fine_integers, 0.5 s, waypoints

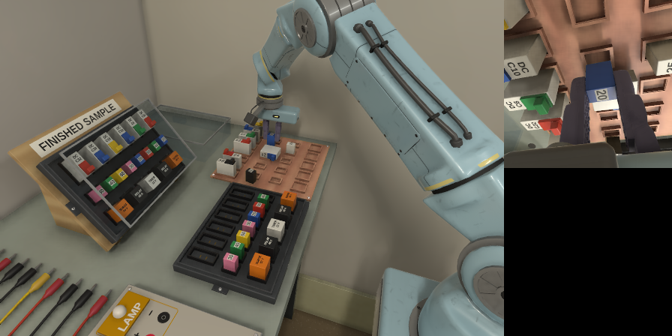R 519 -420 903, 0 0 -100, -100 -4 0, 21. Base. Camera 265 350 1351, 30 -77 -57, -93 -37 1
51929,-41963,90278,-22630,21781,-16,2056,0,0,0

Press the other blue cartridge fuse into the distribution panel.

50443,-38250,94278,-27648,14865,-54,1267,1,1,0
